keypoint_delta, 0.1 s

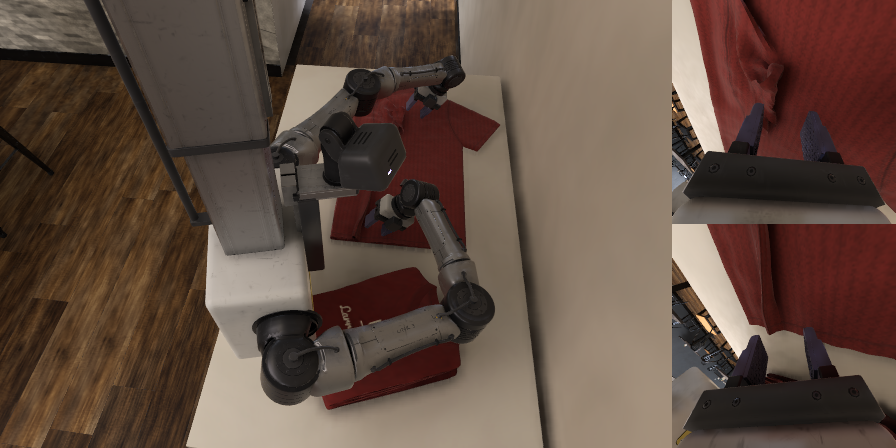R 88 1041 731, -57 82 7, 81 57 -11, 46. L 243 1041 1205, -49 87 6, 86 50 -12, 47. Base. Camera 1905, -2 82 58, 100 3 0

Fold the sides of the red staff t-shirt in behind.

R499482500529530496541510495 L493485499535506497526523498 B500500500
